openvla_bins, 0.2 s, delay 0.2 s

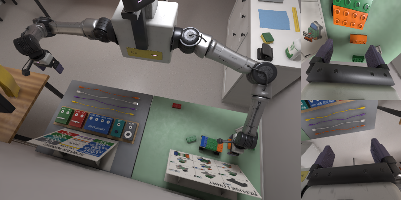R -526 -169 867, 7 43 90, -97 -18 16, 94. L 481 271 953, 7 42 90, 30 -87 38, 84. Camera 1110, -7 -42 -90

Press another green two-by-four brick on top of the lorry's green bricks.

128 128 128 128 128 128 255 165 125 133 128 128 127 229
